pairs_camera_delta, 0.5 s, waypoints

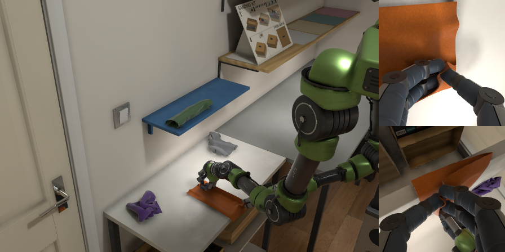R 243 326 1586, -83 42 38, -41 1 -91, 0, tips 0 -7 145, 12 5 146, -12 6 147. L 63 263 1684, -28 59 76, -55 -75 38, 0, tips 0 7 145, 12 -6 146, -12 -8 147. Camera 1093, 1 -87 -50

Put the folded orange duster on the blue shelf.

R: position x=+7 y=-5 z=+1 grip=+26 thumb thumb_x=+0 thumb_y=-16 thumb_z=+0 index index_x=+0 index_y=+15 index_z=+0 middle middle_x=+0 middle_y=+15 middle_z=+0 | L: position x=-6 y=-11 z=+9 grip=+31 thumb thumb_x=+0 thumb_y=+18 thumb_z=+0 index index_x=+0 index_y=-18 index_z=+0 middle middle_x=+0 middle_y=-16 middle_z=+0
